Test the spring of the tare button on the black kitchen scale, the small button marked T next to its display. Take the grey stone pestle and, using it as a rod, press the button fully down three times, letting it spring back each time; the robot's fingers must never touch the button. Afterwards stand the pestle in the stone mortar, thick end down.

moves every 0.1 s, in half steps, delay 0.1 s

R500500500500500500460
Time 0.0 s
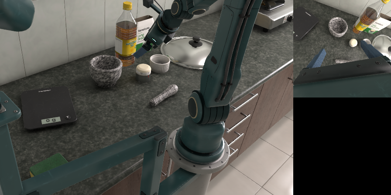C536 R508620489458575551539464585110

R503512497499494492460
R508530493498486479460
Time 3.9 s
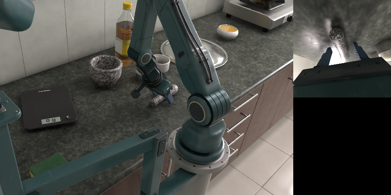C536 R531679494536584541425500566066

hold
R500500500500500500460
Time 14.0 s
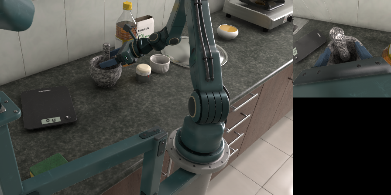C536 R472655517416551517520500598078

R570438487493500466500
R568432486492500464500
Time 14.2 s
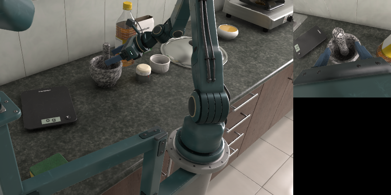C536 R481648515424563516520499598078

R561426486491500462500
R551428488492500464500
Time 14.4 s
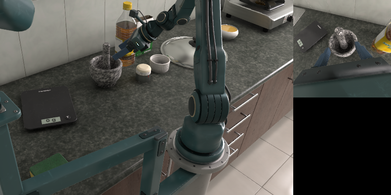C536 R486643514430570515520499598078

R534452493496500478500
R514480497
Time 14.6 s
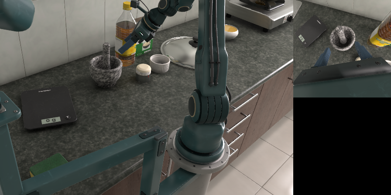C536 R491636513438578513520499598078

R502498499
hold
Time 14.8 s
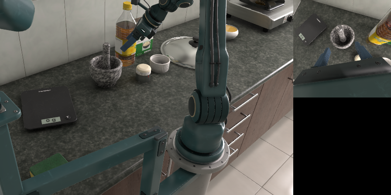C536 R492635513439579513520499598078

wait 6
R500500500499500498500
hold
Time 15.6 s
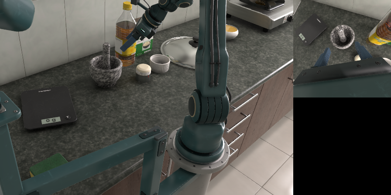C536 R491635513439579513519499598078

hold
hold
